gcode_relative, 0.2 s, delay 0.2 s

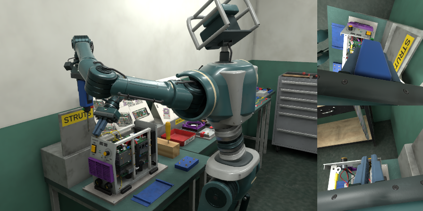R 460 314 1067, -9 76 -65, 99 11 0, 8. L 461 352 1235, 0 0 -100, 100 1 0, 42. Base. Camera -421 1026 1480, 59 -77 -26, -80 -60 -2

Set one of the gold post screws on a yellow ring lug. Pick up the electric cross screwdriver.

T1 G91 G1 X0.0 Y0.0 Z0.0 A0.0 B0.0 C0.0 S0.0
T2 G91 G1 X0.0 Y0.0 Z0.0 A0.0 B0.0 C0.0 S31.8
